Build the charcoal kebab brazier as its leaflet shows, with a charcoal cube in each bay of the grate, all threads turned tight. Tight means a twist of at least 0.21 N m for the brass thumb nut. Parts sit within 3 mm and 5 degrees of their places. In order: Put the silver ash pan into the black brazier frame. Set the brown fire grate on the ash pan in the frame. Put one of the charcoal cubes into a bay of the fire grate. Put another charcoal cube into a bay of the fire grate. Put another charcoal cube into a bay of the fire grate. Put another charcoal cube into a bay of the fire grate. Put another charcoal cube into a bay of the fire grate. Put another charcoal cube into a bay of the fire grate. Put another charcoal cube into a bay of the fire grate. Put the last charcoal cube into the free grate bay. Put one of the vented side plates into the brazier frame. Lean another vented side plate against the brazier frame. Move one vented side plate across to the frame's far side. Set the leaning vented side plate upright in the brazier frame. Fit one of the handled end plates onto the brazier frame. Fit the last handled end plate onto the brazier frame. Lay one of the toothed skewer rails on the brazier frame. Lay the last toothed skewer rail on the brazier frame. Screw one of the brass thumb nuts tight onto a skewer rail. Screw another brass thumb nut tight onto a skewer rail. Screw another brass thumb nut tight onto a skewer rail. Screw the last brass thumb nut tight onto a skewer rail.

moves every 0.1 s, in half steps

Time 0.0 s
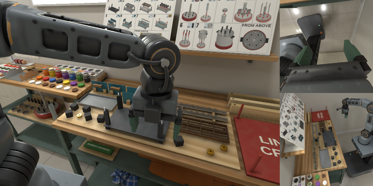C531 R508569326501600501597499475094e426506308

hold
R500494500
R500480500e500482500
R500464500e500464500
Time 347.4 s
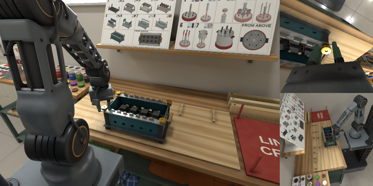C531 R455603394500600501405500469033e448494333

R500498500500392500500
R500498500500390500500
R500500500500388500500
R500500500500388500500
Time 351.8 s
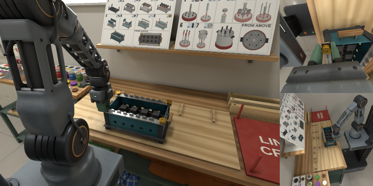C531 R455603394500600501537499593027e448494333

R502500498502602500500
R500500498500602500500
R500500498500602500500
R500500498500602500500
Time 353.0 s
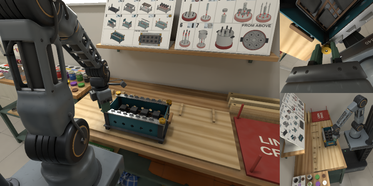C531 R455603394501600502551501414027e448494333

R498500498500556502500
R498500498500544502500
R498500498500542500500
R498500498500542500500
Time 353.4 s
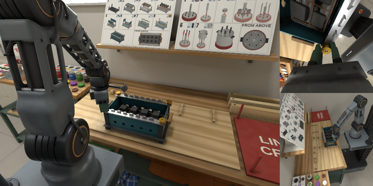C531 R455603394500600501519501402027e448494333

R498500498500540500500
R498500498500540502500
R498500498500542502500
R498500498500542500500
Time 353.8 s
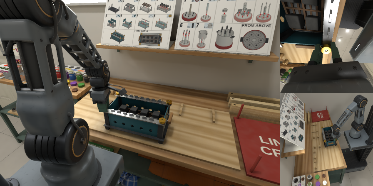C531 R455603394500600501489501401027e448494333

R500500498500540500500
R500500498500530500500
R502500498498520500500
R500500498498514500500
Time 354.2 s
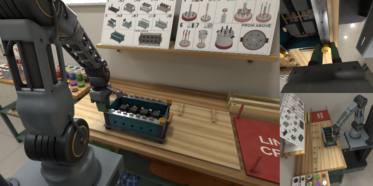C531 R455603394500600501469501405026e448494333

R502500498500512500500
R502500498500514500500
R500500498500516500500
R500500498500526500500
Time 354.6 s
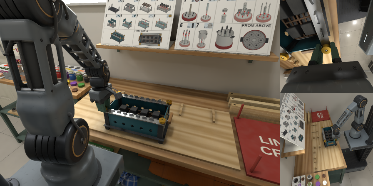C531 R455603394500600501459501409026e448494333

R500500498500534500500
R502500498500530500500
R502500498500520500500
R500500500500498500500
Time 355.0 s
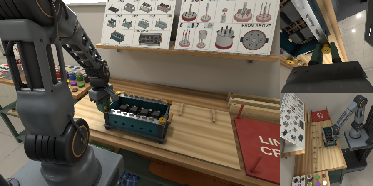C531 R455603394500600501444501417026e448494333

hold
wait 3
R500500500500498500519
hold
hold
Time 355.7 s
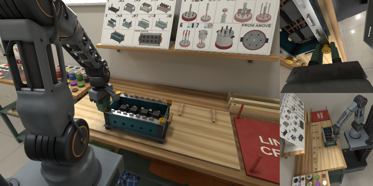C531 R455603394500600501447501415025e448494333

hold
R500500500500498500500
hold
hold
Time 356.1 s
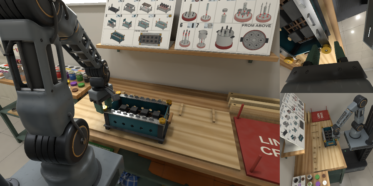C531 R455603394500600501447501415044e448494333

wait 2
R500498500
hold
R500488500
R500474500
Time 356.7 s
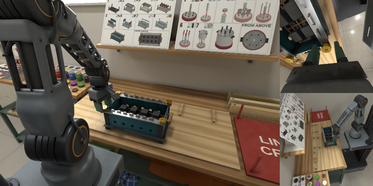C531 R455601394500600501447501415044e448494332

R500452500
R500436500
R500428500
R500428500
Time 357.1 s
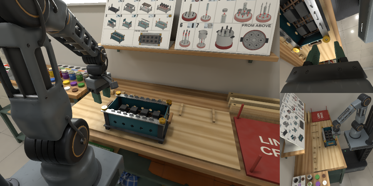C531 R455587394500600502448501415044e447493323

R500442500
R500462500
R500482500
R500494500
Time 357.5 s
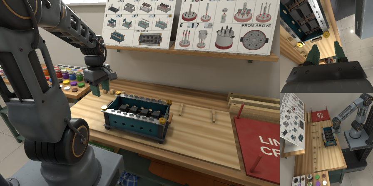C531 R455580394500600501448501415044e446493318

hold
hold
hold
hold
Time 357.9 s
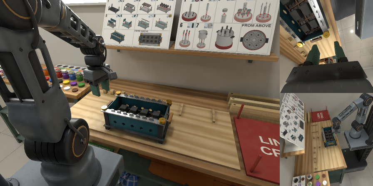C531 R455580394500600501448501415044e446493318

hold
hold
hold
hold
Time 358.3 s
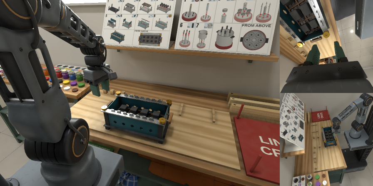C531 R455580394500600501448501415044e446493318

done
